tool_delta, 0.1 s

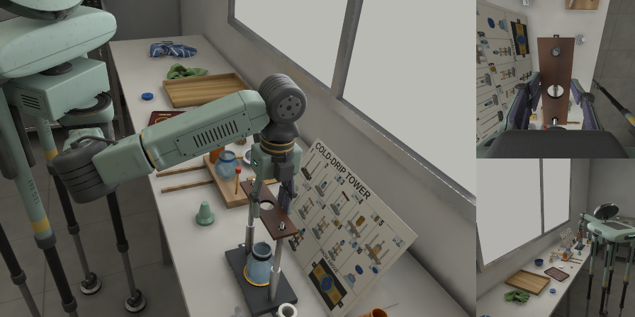R 87 525 582, 1 100 0, -93 1 -36, 53. Base. Camera 785, 2 57 82, 100 -4 0

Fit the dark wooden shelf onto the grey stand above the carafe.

R500500506500500500490 B500500500
